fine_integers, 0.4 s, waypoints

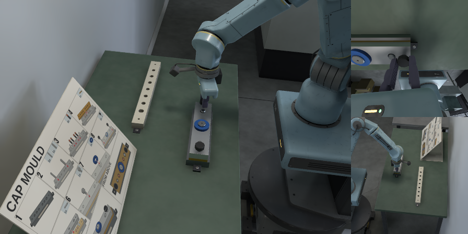R 453 139 72, 0 0 -100, 21 -98 0, 24. Camera 470 983 724, 6 -75 -66, -99 -12 5
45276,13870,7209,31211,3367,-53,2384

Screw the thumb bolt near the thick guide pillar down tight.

45317,13876,7011,31203,3478,-52,3608
